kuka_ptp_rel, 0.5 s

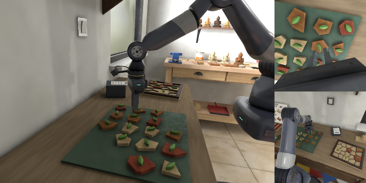R joints -16 56 65 0 59 -11, 596 149 70, -1 -1 -100, 46 -89 1, 24. Torso joints 535. Base. Camera 424 788 344, 24 -92 -30, -96 -26 5

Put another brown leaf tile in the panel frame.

PTP_REL {A1 -0.42, A2 0.82, A3 -0.09, A4 0.13, A5 -1.02, A6 -0.28}
